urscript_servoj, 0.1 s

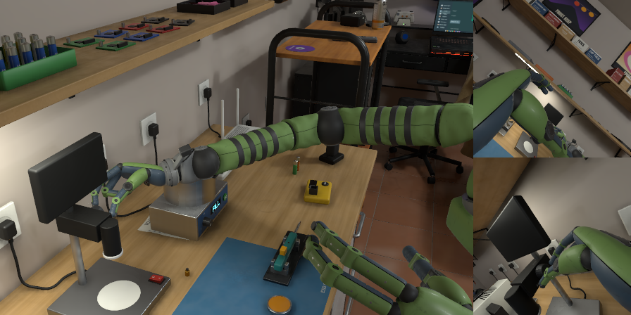R joints 62 85 82 72 2 -6 -39, 892 -465 1012, 74 60 -31, 67 -68 29, 17, tips 18 19 147, 15 66 144, 7 36 69. L joints 12 35 8 105 -76 -68 97, 669 75 1226, -5 -100 -1, -92 5 -39, 118, tips 15 27 141, 23 -110 144, 6 -110 144. Torso joints 518. Camera 959 389 1535, -35 -82 -45, -92 39 0
servoj([1.0878, 1.4805, 1.4330, 1.2486, 0.0427, -0.1087, -0.6822]) # right
rq_move(218) # right
set_thumb([0.018, 0.019, 0.147]) # right
set_index([0.015, 0.066, 0.144]) # right
set_middle([0.007, 0.036, 0.069]) # right
servoj([0.2175, 0.6067, 0.1392, 1.8374, -1.3193, -1.1822, 1.6985]) # left
rq_move(0) # left
set_thumb([0.015, 0.027, 0.141]) # left
set_index([0.023, -0.110, 0.144]) # left
set_middle([0.006, -0.110, 0.144]) # left
set_torso([0.518])

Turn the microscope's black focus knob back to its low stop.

servoj([1.1511, 1.3956, 1.3408, 1.4486, 0.1396, -0.3194, -0.6300]) # right
rq_move(204) # right
set_thumb([0.017, 0.012, 0.147]) # right
set_index([0.015, 0.072, 0.144]) # right
set_middle([0.007, 0.035, 0.071]) # right
